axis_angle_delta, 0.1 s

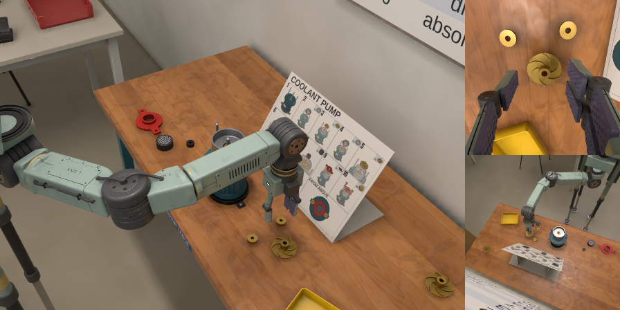R 803 -265 875, 0 0 -100, 99 12 0, 55. Base. Camera 390 -959 1809, 28 68 -68, 93 -38 0

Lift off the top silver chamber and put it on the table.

position: -0.7 3.3 4.0; rotation: 0.00 0.00 1.00 0.5; gripper: 9.5
base: 0.0 0.0 0.0
